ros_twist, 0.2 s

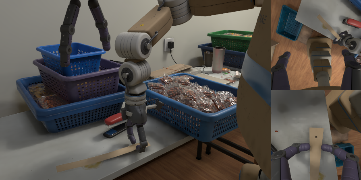R 383 -133 11, 0 0 -100, -70 72 0, 23, tips 0 -21 130, 0 19 130. L 406 50 337, 0 0 -100, 0 -100 0, 126, tips 0 75 146, 0 -74 147. Camera 133 472 433, 36 -87 -34, -93 -38 -1

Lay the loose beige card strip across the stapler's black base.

right_twist: {linear: {x: 0.000, y: -0.003, z: 0.035}, angular: {x: 0.00, y: 0.00, z: 0.00}}
right_gripper: {position: 0.008}
right_thumb: {thumb_x: 0.000, thumb_y: 0.000, thumb_z: 0.000}
right_index: {index_x: 0.000, index_y: -0.005, index_z: -0.001}
left_twist: {linear: {x: 0.000, y: 0.000, z: 0.000}, angular: {x: 0.00, y: 0.00, z: 0.00}}
left_gripper: {position: 0.126}
left_thumb: {thumb_x: 0.000, thumb_y: 0.000, thumb_z: 0.000}
left_index: {index_x: 0.000, index_y: 0.000, index_z: 0.000}
